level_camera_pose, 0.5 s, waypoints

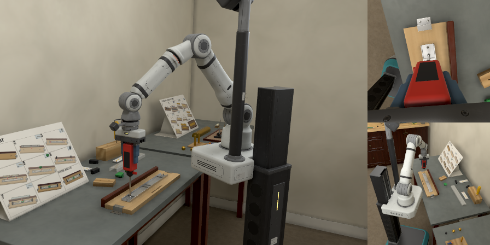R -194 404 1249, 0 100 0, -89 0 46, 42. Base. Camera 587, 1 20 98, 100 -3 0
R451601562500600500411500546042 B500500500

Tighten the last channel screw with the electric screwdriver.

R451603562501600501411500546032 B501500500
